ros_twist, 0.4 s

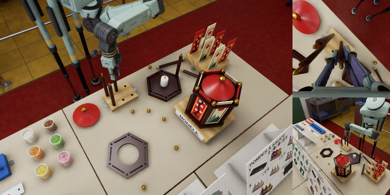R 546 -223 158, 0 0 -100, -37 93 0, 16. Base. Camera 1018 -648 902, -30 46 -84, 82 57 2

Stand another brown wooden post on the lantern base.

twist: {linear: {x: 0.019, y: 0.010, z: 0.072}, angular: {x: 0.00, y: 0.00, z: 0.00}}
gripper: {position: 0.000}
cmd_vel: {linear: {x: 0.000, y: 0.000}, angular: {z: 0.000}}
